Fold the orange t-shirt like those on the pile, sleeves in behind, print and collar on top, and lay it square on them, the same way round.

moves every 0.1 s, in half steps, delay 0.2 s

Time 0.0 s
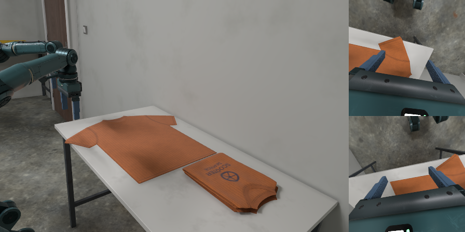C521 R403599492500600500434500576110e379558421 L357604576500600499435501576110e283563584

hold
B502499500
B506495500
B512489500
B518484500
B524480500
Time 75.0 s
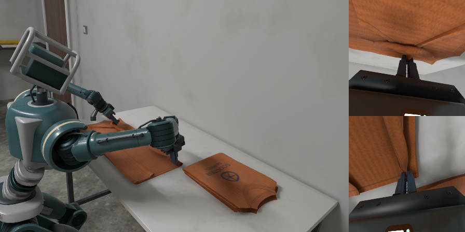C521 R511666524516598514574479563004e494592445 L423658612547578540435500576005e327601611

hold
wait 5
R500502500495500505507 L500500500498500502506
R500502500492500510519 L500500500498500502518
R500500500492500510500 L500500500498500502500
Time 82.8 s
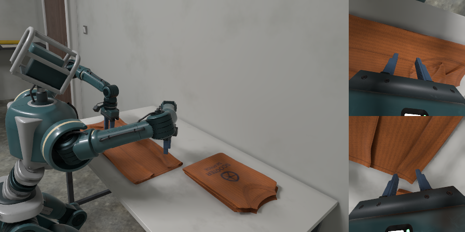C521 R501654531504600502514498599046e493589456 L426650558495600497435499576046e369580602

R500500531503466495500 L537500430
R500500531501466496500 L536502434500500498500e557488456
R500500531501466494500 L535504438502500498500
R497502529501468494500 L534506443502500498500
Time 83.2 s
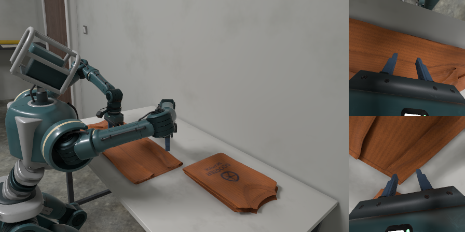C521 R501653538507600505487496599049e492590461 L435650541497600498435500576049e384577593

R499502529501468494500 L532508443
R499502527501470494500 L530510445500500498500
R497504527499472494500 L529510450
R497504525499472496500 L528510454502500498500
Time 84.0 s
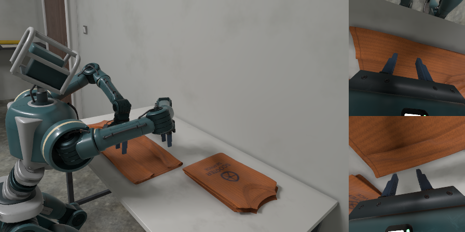C521 R500655549512599510445499583049e491591470 L449654519499600500435499576049e403579574

R499504515499484496500 L517510472
R500502508502492498500 L509506484
hold
R500500500500500500500
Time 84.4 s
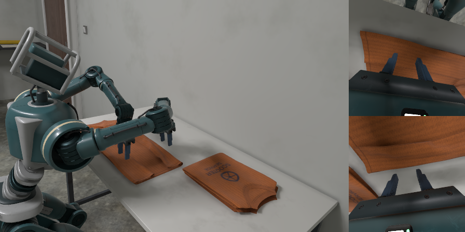C521 R499656553513598511436500576049e490592472 L452656513499600500435500576049e407581569

hold
hold
B499496500
B498489500
B497481500
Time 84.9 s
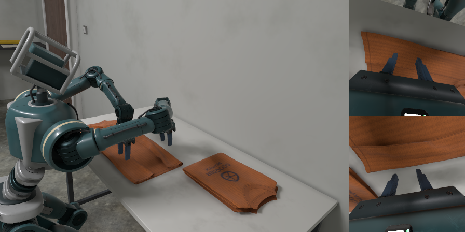C521 R500656552513598511435500576049e491592472 L452656513500600499435500576049e407581569

B495475500
B494471499
B494469499
B494469500
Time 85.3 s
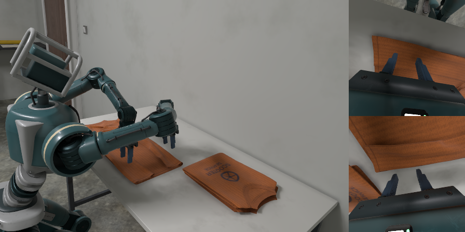C521 R504656545513599511436500576049e494592466 L457656505500600499435500576049e411581563

B494470500
B495474500
B496479500
B497486500
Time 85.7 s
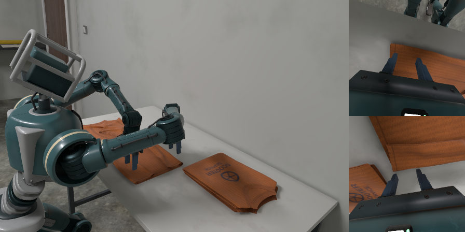C521 R511656532513598511436500577049e501592453 L464656493500600500435500576049e418581551

B498494500
hold
hold
hold
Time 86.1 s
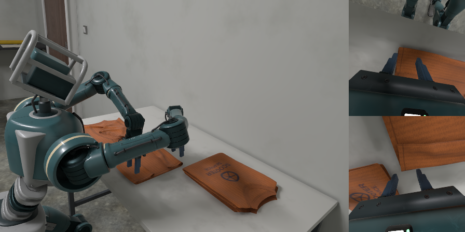C521 R513656528513598511436500577049e504592447 L466656488500600500435500576049e421581545

hold
hold
R500508500 L500508502
R498514502 L500514502
R498520502 L501520504
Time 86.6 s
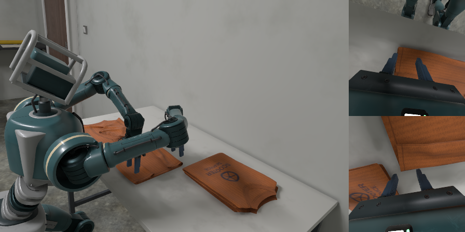C521 R513656528513598511436500577049e504592447 L466656489500600500435500576049e421581545

R497524505 L501524504
R497526505 L501526504
R499526504 L503526506
R498528502 L503528506
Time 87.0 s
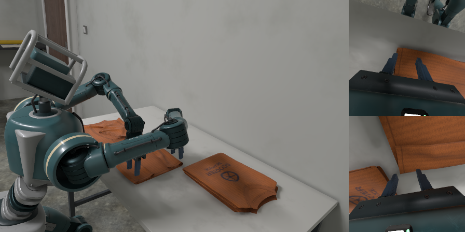C521 R513660528513598511436500577049e504594448 L466660489500600500435500576049e422583545

R496528503 L501528506
R497526505500498500500 L501526504
R496524503 L501524504
R498522502 L501520504
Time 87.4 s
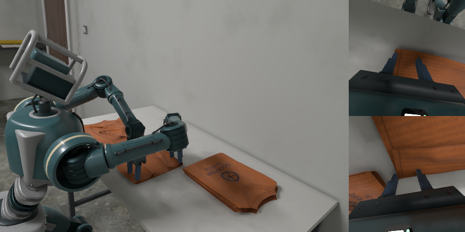C521 R512667529513598511436500576049e505597450 L467667491500600500435500576049e423587546

R498516502 L503516504
R500508502
R500508500
hold
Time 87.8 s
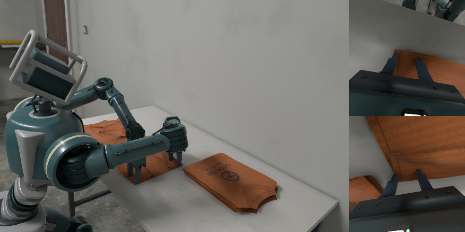C521 R512670530513598511435500576049e505599451 L467670491500600499435500576049e424588546

hold
R498506502500500500494 L499508504502500500494
R497506505500500500490 L497508507502500500490
R497506505 L497508507
R496506503500500502493 L497508507500500500493
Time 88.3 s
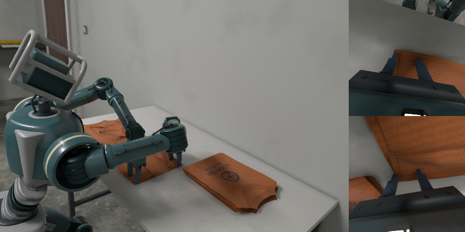C521 R512670530514598511435500576046e505599451 L467670491500600500435500576045e424588546

R496506503 L495508507
R497506505498500500495 L495508507500500502495
R495506505 L495508507e500496498
R495506505500500500495 L495508505500500502494
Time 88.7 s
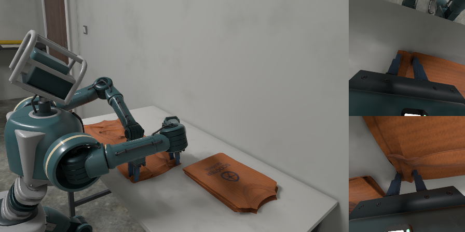C521 R511670531513598512435500576028e504599452 L466670492501600500435501576029e423588548

R496506503 L495508507
R496506503500500502494 L495508507500500500495
R495506505 L495508507
R497506505500500500494 L495508505502500502494
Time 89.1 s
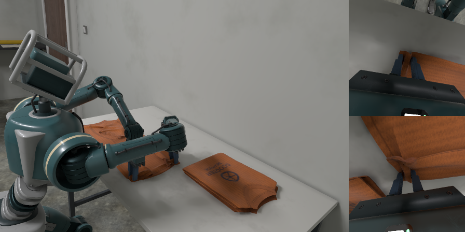C521 R510670532514598511435500576023e504599453 L466670493500600499435501576023e422587548

R496506503 L495508505
R496506503498500500493 L495506505500500500493
R493506507498500500493 L493506507500500500494
R493506507 L494506509
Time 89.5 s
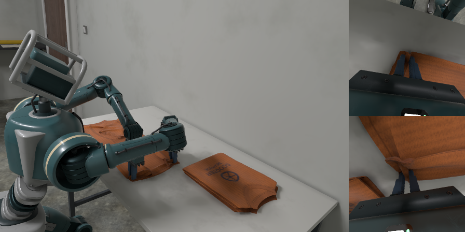C521 R510670533514598512435500576013e504599453 L465670494500600500435500576013e422587548

L495506507
hold
R498506500
hold
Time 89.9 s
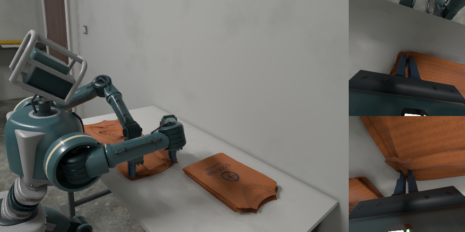C521 R509670534514598511435501576008e503599455 L464670495501600500435501576008e421586550

hold
R497494505 L495494505
R495482507 L491482508
R494470509 L492470510
R492462512 L492464510
R489460514 L490460512
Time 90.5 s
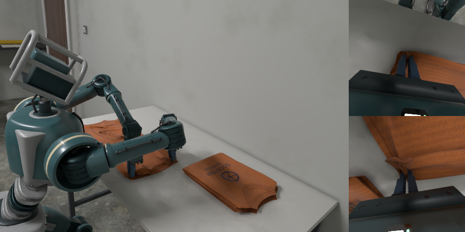C521 R508667535514598511435501576008e503597456 L463667496500600500435500576008e419584551

R489458514 L490458514
R489456516 L489456516
R485454519 L485454517e472474516
R483454520 L483454520e470472514
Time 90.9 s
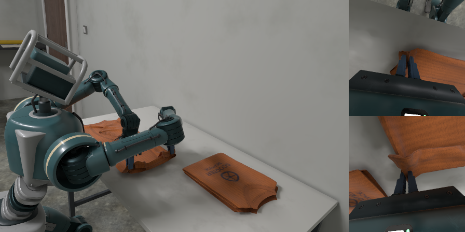C521 R506659537514598511435501576008e501594457 L461660499501600500435500576008e416581554

R483454520e481474520 L484454521
R482454524 L482454522
R482454524 L482454522
R482456524 L482456524
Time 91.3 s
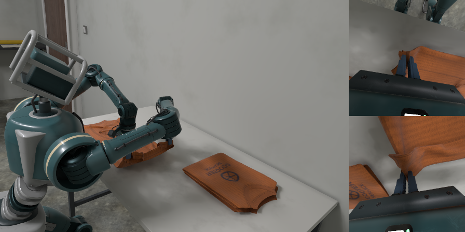C521 R502648542513599511435501576008e496588462 L457648504501600500435500576008e407574558

R480458524 L480458524
R480460524 L480462524
R482462524 L482462524
R482466522 L484466521
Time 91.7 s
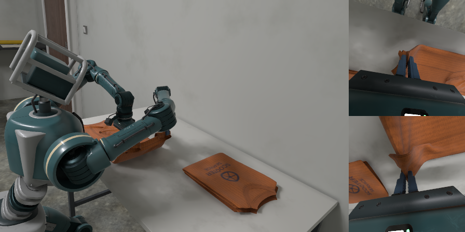C521 R497638547513599511435500576008e491585467 L452638509501600500435500576007e400571563

R482470522 L483470520
R485476519 L485474517
R489480516 L487480517
R494488509 L492490510
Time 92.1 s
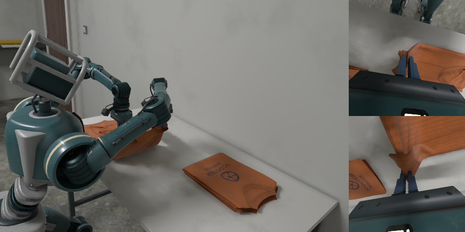C521 R493631552513599511435500576008e486583472 L448630514501600500435501576007e393569566

hold
hold
hold
hold
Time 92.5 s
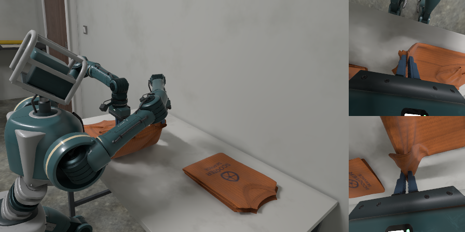C521 R492628554513599511435500576008e485583474 L447628515501600500435500576007e392569566

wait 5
B500502500
B500505500
B500509500
B500513500
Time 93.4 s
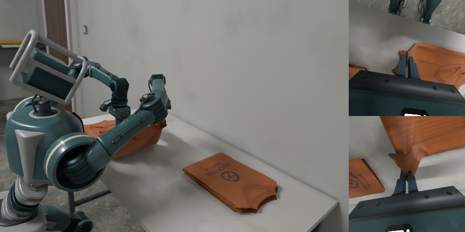C521 R492628555513599511435500576008e485583474 L446629516500600500435500576007e391569567

B501517500
B501520500
B500523500
B500526500
